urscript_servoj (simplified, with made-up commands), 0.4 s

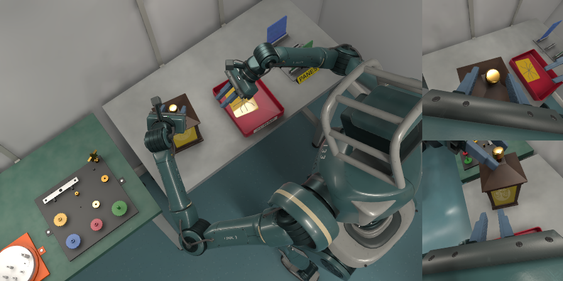R joints 60 16 -52 98 -112 72 -8, 492 82 186, 21 71 -67, 96 -29 0, 22. L joints 45 42 -20 98 -105 76 -20, 574 216 198, 52 -58 -63, -75 -66 -1, 56. Torso joints 350. Base. Camera -35 479 1403, 34 -21 -92, -68 -73 -8
right: servoj([1.0508, 0.2761, -0.9022, 1.7117, -1.9474, 1.2582, -0.1322])
right: rq_move(203)
left: servoj([0.7770, 0.7256, -0.3543, 1.7130, -1.8406, 1.3345, -0.3493])
left: rq_move(126)
set_torso([0.350])
set_base([0.000, 0.000, 0.0000])

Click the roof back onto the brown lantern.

left: servoj([0.7841, 0.7461, -0.3397, 1.7282, -1.8188, 1.3541, -0.3400])
